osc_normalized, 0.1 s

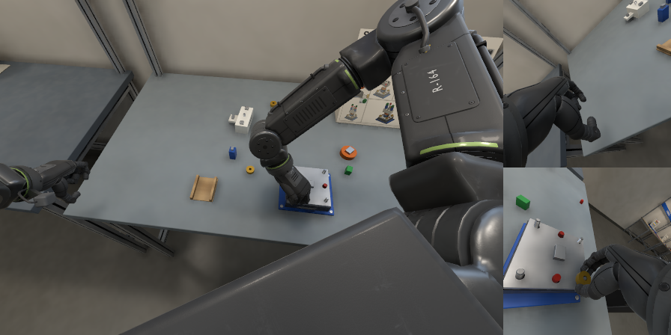R 302 -230 62, 0 -1 -100, -87 -50 0, 22, tips 13 21 105, 20 56 105, 6 56 106, -8 34 55, -18 33 50. L 491 257 132, 0 0 -100, -92 40 0, 20, tips 14 -17 90, 14 -62 92, 5 -36 62, -9 -34 55, -18 -32 50. Base. Head -23 57. Camera 118 -26 586, 50 -21 -84, -39 -92 0

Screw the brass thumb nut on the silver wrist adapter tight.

[-0.002, 0.002, 0.000, -0.001, 0.000, -0.265, 0.47, -0.001, 0.016, -0.002, 0.000, 0.000, 0.000, 0.000, -0.017, -0.002, 0.000, 0.000, 0.000, 0.000, 0.000, 0.000, 0.000, 0.000, 0.000, 0.000, 0.000, 0.000, 0.50, 0.000, 0.000, 0.000, 0.000, 0.000, 0.000, 0.000, 0.000, 0.000, 0.000, 0.000, 0.000, 0.000, 0.000, 0.000, 0.000, 0.000, 0.000, 0.000, 0.000]
